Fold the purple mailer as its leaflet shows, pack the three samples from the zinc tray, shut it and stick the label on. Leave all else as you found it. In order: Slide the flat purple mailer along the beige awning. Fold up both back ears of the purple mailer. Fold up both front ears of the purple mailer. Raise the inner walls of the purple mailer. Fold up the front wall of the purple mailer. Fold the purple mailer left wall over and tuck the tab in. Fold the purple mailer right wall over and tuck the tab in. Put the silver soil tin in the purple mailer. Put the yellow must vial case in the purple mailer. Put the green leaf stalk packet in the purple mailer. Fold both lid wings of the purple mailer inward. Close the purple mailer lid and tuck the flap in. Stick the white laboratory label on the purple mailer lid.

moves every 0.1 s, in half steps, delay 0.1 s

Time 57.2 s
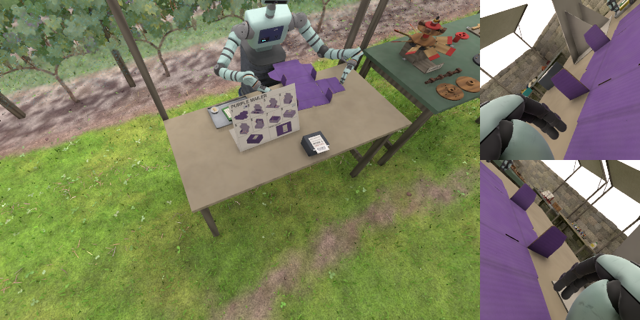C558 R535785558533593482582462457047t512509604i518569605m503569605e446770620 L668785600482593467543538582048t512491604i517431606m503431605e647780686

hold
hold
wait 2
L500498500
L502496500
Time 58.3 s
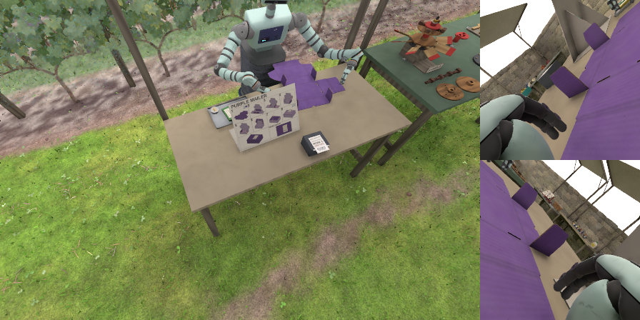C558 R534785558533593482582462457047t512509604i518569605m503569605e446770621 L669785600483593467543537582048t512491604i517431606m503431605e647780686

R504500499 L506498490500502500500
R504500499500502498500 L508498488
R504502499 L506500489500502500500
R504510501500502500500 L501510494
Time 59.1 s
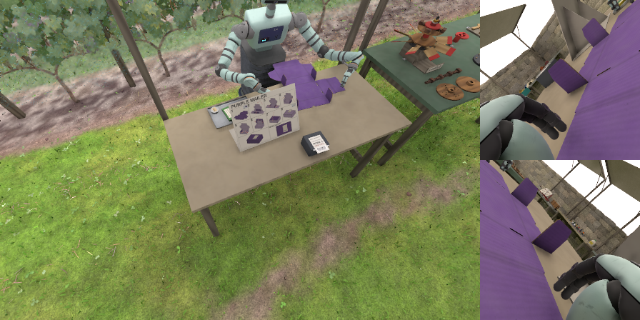C558 R536789558533592481581462455046t512510604i518569605m503569605e448772621 L670788597482593467544538582047t511490604i517431606m503431605e647779682

R515512501t502499501 L487510495
R517512503t503498501 L484508493t504501501
R517512503t504498501 L484508493t505501501
R515510503t506498501 L489508494
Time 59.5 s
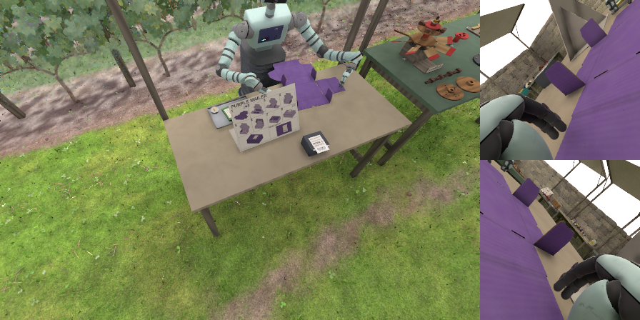C558 R538789559532593481581463455046t508510604i518569605m503569605e449773621 L668789597483593468544537582046t509490604i517431606m503431605e646779682

R511508502t507498501 L493506495t507501501
R508502500t508498501 L495500497498500502500
R506496501t510499501 L496492499t508501501
R507484503 L496482499t509500501
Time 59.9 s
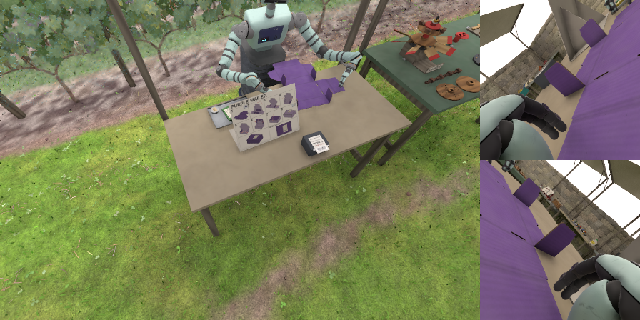C558 R539788559532593481582463455049t508508604i518569605m503569605e450773620 L667788596483593468544537582049t510492605i517431606m503431605e646780682

R508472507t511502501 L492470500t509498500
R510458508t509505501 L486458501
R515452511t509508501 L480452500t508492500e499490488
R525448513t509511501 L471448496t508489500e497490484
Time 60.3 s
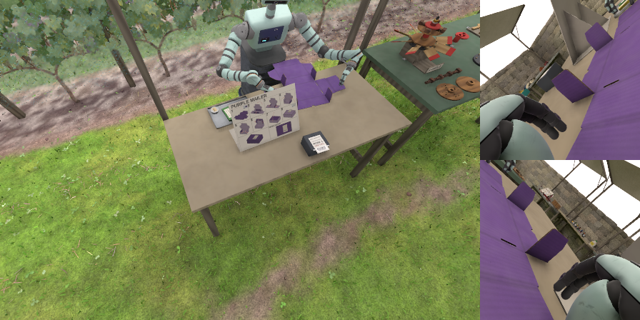C558 R541782559532593481581463456056t511501604i518569605m503569605e450770618 L666782596483593467544537582056t511499604i517431606m503431605e647779682

R529454510t510514500 L470452492t509487500
R502480502t510516500 L498480500t509485500
R472510494t510517500 L528512508t509484499
R463536490t507516499 L537536510t506486499
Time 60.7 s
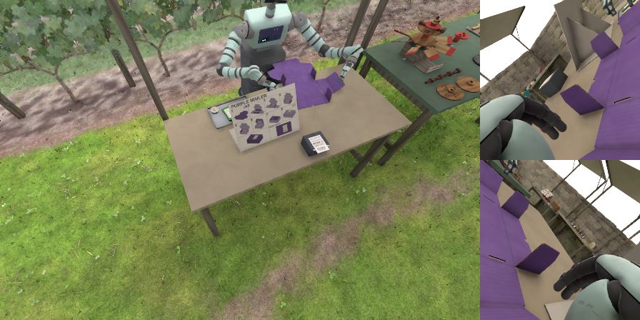C558 R542776560532593481582463456050t515506605i518569605m503569605e451766615 L664776596482593468545537582049t515493605i517431606m503431605e648776681

R465550491t499504499 L531548512t499497500
R477548497t494496500 L518548508t495505501
R490540502t493493500 L507540505t494507501
R500530502t495494500 L498528502
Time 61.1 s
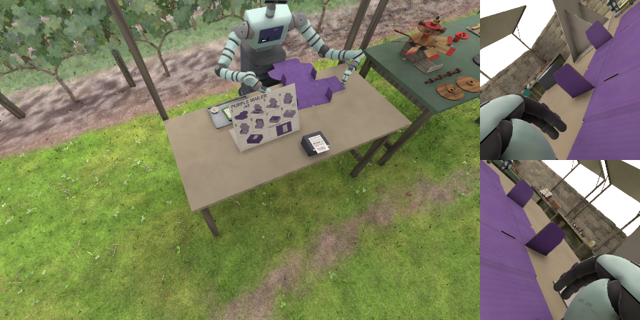C558 R537786558533592481581462455042t517514604i518569605m503569605e447770620 L670786597481593467544538581043t516486604i517431606m503431605e648777682

R507518503 L492518500
R511510506 L485508499t498502500
R519510504t500497501 L480508494t500502500
R521506502t502497501 L482506492t502503500
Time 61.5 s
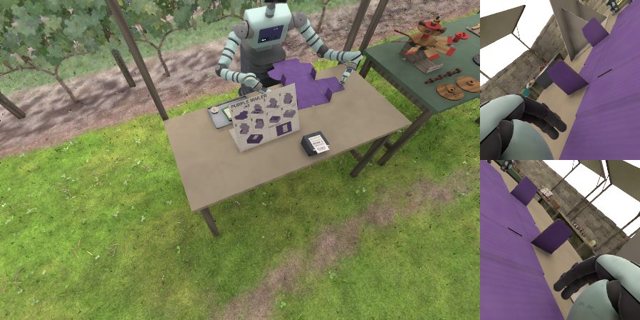C558 R538789559533593481581462456045t510511604i518569605m503569605e448772621 L668788597482593467544538581046t510489604i517431606m503431605e646779683

R517504503t504498501 L486502493t504502500
R513494503t506499501 L489492494t506500501e492506491
R511484504t508502501 L491480496t508498501
R511466506t509503501 L489464498t509496501
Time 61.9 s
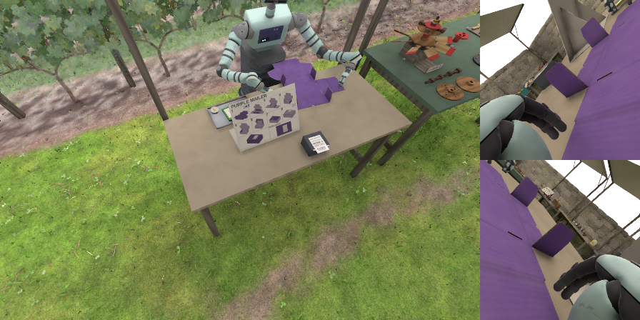C558 R540788559532593482582463455052t508505604i518569605m503569605e450772620 L666788596483593468544537582053t507496604i517431606m503431605e645780682

R512450508t510506501e512490487 L484450501t510492501
R519444510t511509501 L478444501t511490501
R527442513t512511501 L472442496t512488501
R535438513t513513500 L463438490t512486500
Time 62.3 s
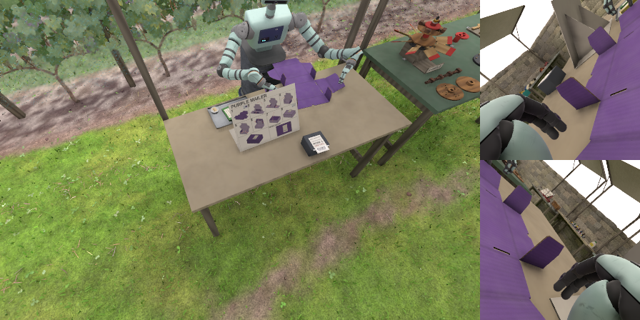C558 R543778560532593481582462456055t508501604i518569605m503569605e451769617 L663778595483593467545537582055t508498604i517431606m503431605e647778682

R546436515t513514500 L454436487t513486500
R555440517t512514499 L444440486t511487499e493488477
R559444518t499502500 L439446484t498499500
R564454521t494496500 L433456484t494505500
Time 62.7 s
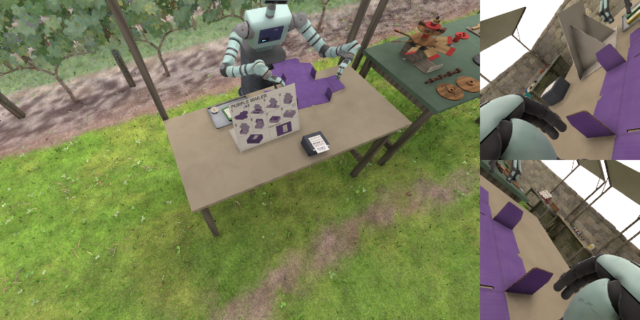C558 R554766563533593481581462455041t520515604i518569605m503569605e458763611 L653765592482593467544537582041t521484604i517431606m503431605e648775679

R564466521t493494500 L431468484t493506501
R558480520t495496500 L440478486
R548488516 L450488488t498502500e479506480
R527494511 L470494494
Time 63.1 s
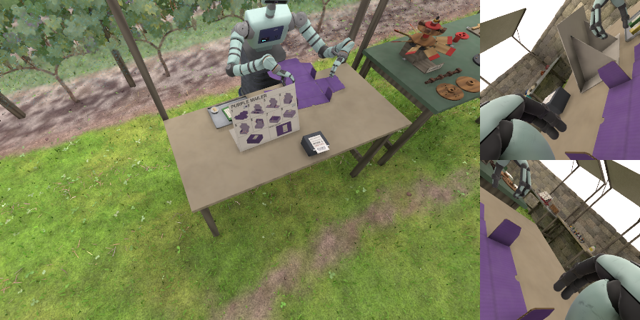C558 R567760567533593481581462455046t514510604i518569605m503569605e469760606 L640760588482593467544537582047t514490605i517431606m503431605e646774675

R507496505
hold
L498496502
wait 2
R487482499t500506500i500495500m500495500 L509482504t499494500i500505500m500506500
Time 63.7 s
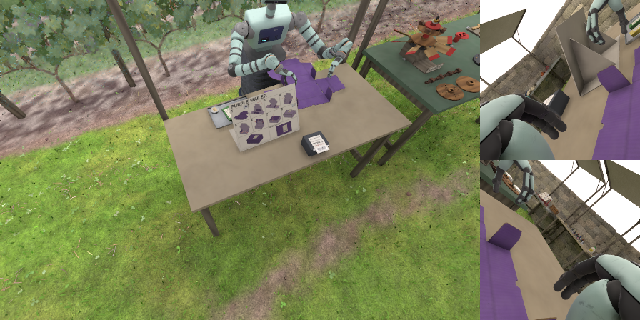C558 R569760567533592481581462455047t513510604i518569605m503569605e473760605 L637759587482593467544538582047t513490604i517431606m503431605e644774673

R474464495 L522464508t499489500i500511500m500511500
R468446495i500495500m500495500 L529446512t500488500i500512500m500512500
R466434493t499500500i500499500m500500501 L530434514t500489500i500512500m500512500
R475430489t500508499i500495499m500498499 L522430518t500497500m500505500
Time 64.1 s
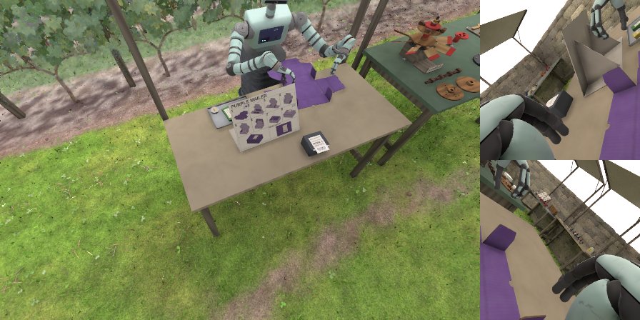C558 R565753566533592481581462455037t513515604i518565605m504565605e470755604 L641753589482593467544538582030t513482605i517440606m503440605e648769673

R488436484498498502500t500501500i500498500m500498500 L505436523t500497500m500505500e517464494
R514468479493484514500t501506499i500496499m500497499 L459466539500504500500t500501500m500501500e508496509
R535504474485470528500t501513497i500491498m500494499 L416496557502506498500t500494498i500505498m500503499e503526524
R547520470479462535500t500501500i500499500m500499500 L399512565502508498500t500498500i500500499m500501500e500534529
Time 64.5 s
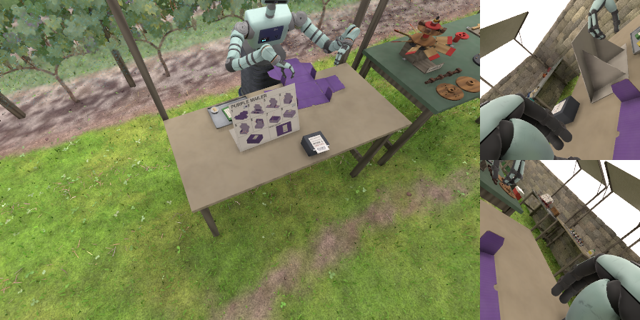C558 R563742562530593481585465461032t513518604i518561605m504563605e471746602 L640741594482593467545538581018t513477605i517447606m503446605e652763674

R552524468478456540500t499496501i500502501 L395514565504508499500t500497499i500502499m500502499e497530525
R555524470478454542500t499492502m500502501 L393516564504508501500t501493498i500504499m500503499
R553528470476456540500 L393524562504510501500t501487496i500509497m500505498
R547536473477460538500 L396542549i500507498m500504499
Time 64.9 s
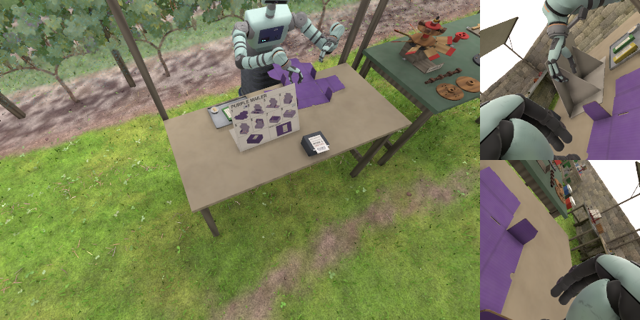C558 R574748555510596473599488495029t512519604i518560605m504561605e490738600 L618745607482594470549535580012t513474604i517450604m503448605e653769680

R536546476480466533500 L401562536t499505502i500495502m500497501e459560507
R517564482488480519500 L413580523i500492503e441580513
R502578489 L423594514i500493502e430586527
R494570493 L443604510t500504501e424590547
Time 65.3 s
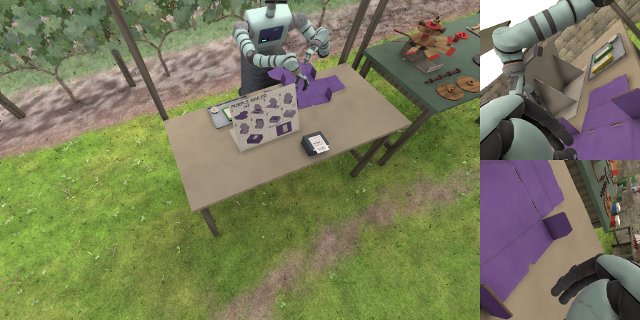C558 R582758549497592461597511519032t512517605i518561605m504562605e506734603 L598758615481594471551534579008t513470603i518451605m503449605e645781683

R491552498 L465608508e422584564
R495528503 L481596506e434564563
L489576504e450542552
L492554502e467526536
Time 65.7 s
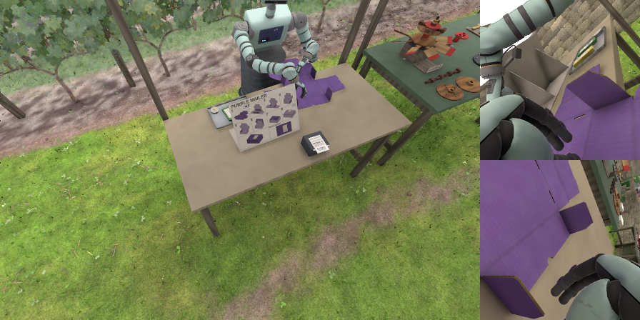C558 R581771548497592461597512519032t512517605i518561605m504562605e505741603 L589781616480594471551535578014t513474604i518448605m503447605e629798695

L496536501e478514523
L500524500e485508516
L500516502
L498516498
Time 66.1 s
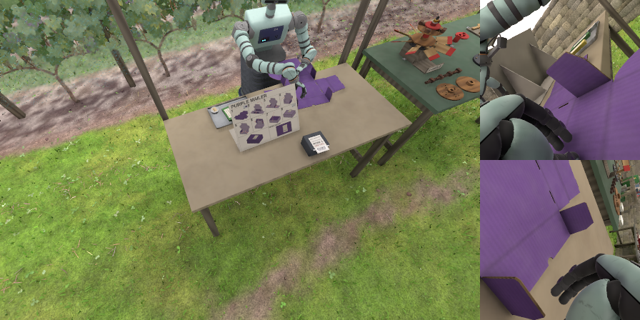C558 R581770548497592460597512519032t512517605i518561605m504562605e505741603 L588790617481594471552535578012t513471603i518448605m503447605e624802702

Lt500506502
Lt500508503
Lt500511504
Lt500513504
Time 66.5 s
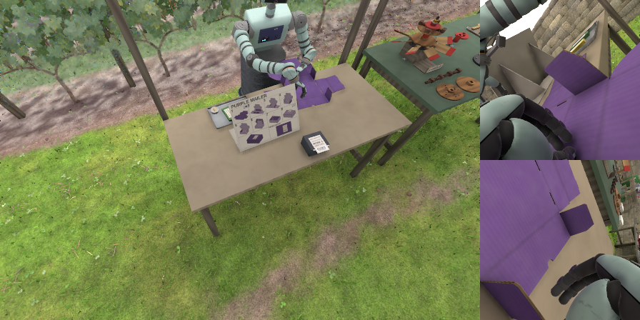C558 R581771548497592460597512519032t512517605i518561605m504562605e506741603 L588791617481594472552534578007t513467602i518448605m503447605e624802702

Lt500514504
R498496498 Lt500516504
R497496497 Lt500517504
R498498498 Lt500519504
Lt500520504
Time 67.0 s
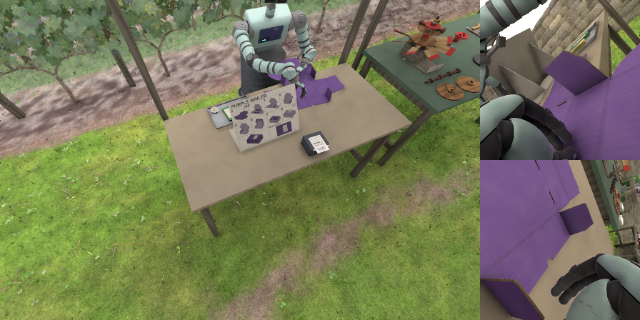C558 R581770548497592460597512519032t512517605i518561605m504562605e506741603 L588790617481594471552535578008t513467602i518448605m503447605e624802702

Lt500521504
Lt500522504
Lt500523504e476512503
Lt500525504e449520499
Lt500526504e428524497
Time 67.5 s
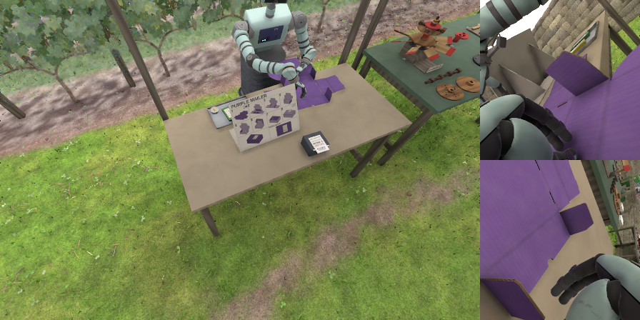C558 R581771548497592460597512519032t512517605i518561605m504562605e506741603 L588790617480594471551535578009t513468603i518448605m503447605e622802702

L500512498500500498500t500526504e419522495
L500514500t500527503e432516496
Lt500529503e462508502
L500514498t500531502
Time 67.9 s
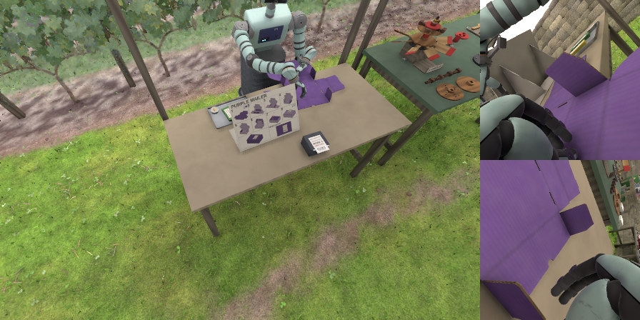C558 R581770548497592460597512519032t512517605i518561605m504562605e506741603 L588790617480594471552535578007t513467604i518448605m503447605e609806699

Lt500533502
Lt500533501
Lt500533501
R498490500t500495500i500505500m500504500 L502504502t501539500i500495500m500495500e511500504
R496472501t500492500i500508500m500507500 L504478507502498500500t501547497i500489500m500490500e544490497
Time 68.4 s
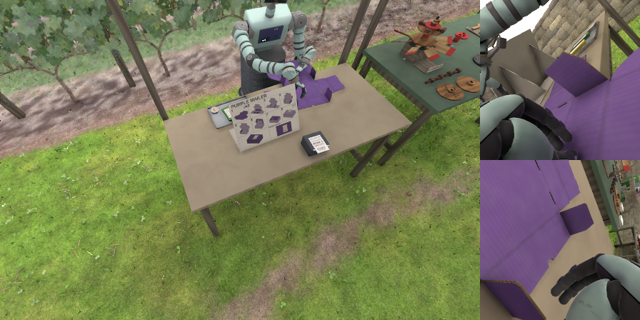C558 R581770548497592460597512519032t512517605i518561605m504562605e506741603 L588790616481594471552535578009t513469603i518448605m503447605e608806699

R489464506503504495500m500507500 L510446510t502550494i500484500m500485500e564478476
R474468514509512486500 L524410507t502536492m500488500e577460449
R457478519513520477500 L539390502t501494500e590442432
R450486523518526471500 L552392493t500479505m500497500e591430437
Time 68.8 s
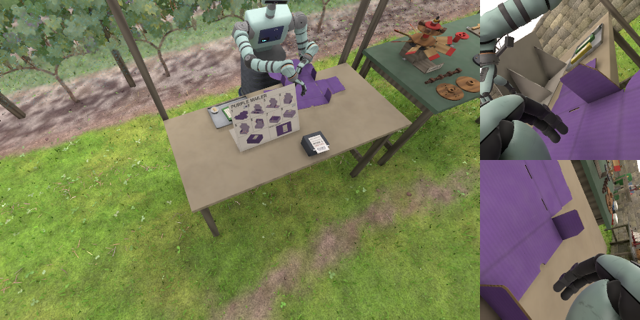C558 R579765548500593463599506515046t512510605i518568605m503569605e500741602 L591779617481594472551534579071t515517600i518434605m503434605e621801693

R450494523522528469500 L570416483t499477505e575436457
R449494521521528467500 L594452472498500500500t498484502e547458482
R447496522521528467500e426552516 L609480464497502503500t498490500e527476492
R445498522520530469500e429552521 L612490462e520478490
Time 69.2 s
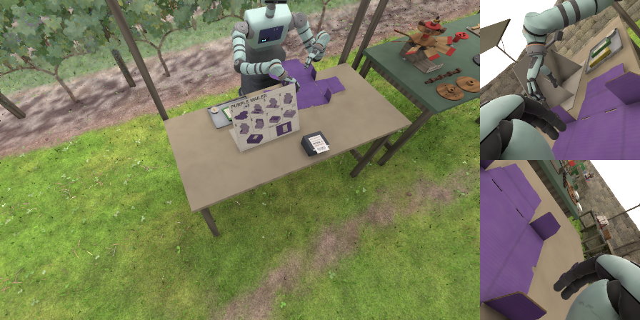C558 R568763553515596476598483494047t512510605i518569605m503569605e482750602 L607762614481594471551535579053t514496605i518431605m503431605e638788684

R443502522520528471500 L614494461498502500500e519474484
R441508523517522474500 L612494462496502499500e518470478
R437518522512516481500 L611502466e516470478
R433530521 L611520476498500500500e513476483
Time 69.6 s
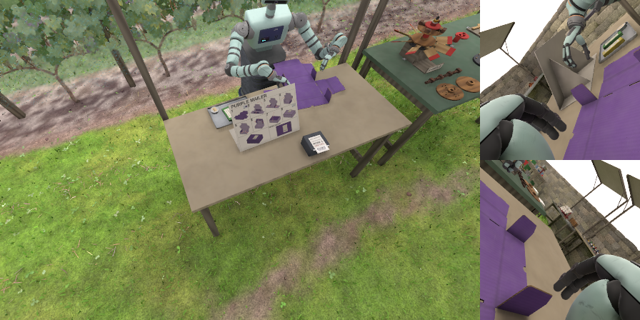C558 R557764558532593484589464471047t512510605i518569605m503569605e466760607 L632760605478593470553537577047t513490605i518431605m503431605e643782681

R430540519 L610538487e510484492
R430546517 L606556498e507490496
R439550513 L591566505e502496500
R457556507 L570576510e496504501
